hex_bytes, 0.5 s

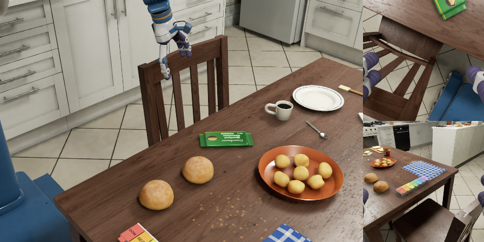R -530 475 558, 99 15 -4, -4 -4 -100, 126, tips 0 -75 146, 12 74 147, -12 74 147. L -18 565 1159, 25 97 7, -45 18 -87, 103, tips 0 60 147, 12 -60 148, -12 -60 148. Camera 795, 0 56 83, 100 0 0

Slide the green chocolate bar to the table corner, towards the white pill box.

800800800800800800000800800800800800800800800800B5380AA3792EAA150B1D380087E7E280078D7E180078D7E1
